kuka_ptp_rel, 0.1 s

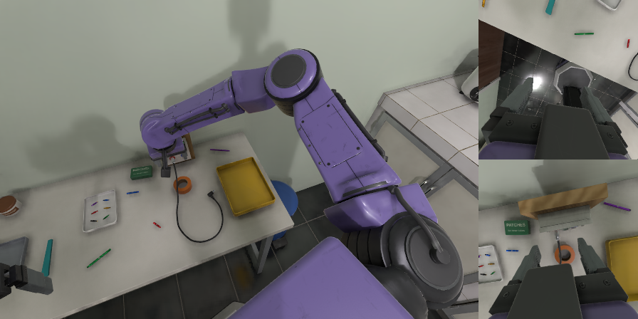R joints 107 19 50 82 -72 -63 94, 620 -123 117, 33 -8 -94, -23 -97 0, 74. L joints 151 65 31 132 -47 -90 79, 378 261 223, 0 0 -100, 0 -100 0, 94. Torso joints 786. Base. Head -34 52. Camera 112 -43 695, 51 -35 -78, -57 -82 0

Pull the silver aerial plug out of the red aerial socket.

R: PTP_REL {A1 -1.10, A2 -0.64, A3 -0.32, A4 -1.47, A5 -0.27, A6 0.82, A7 -0.60}
R: GRIP(49.8)
L: PTP_REL {A1 0.11, A2 0.08, A3 -0.04, A4 0.11, A5 -0.01, A6 -0.06, A7 0.07}
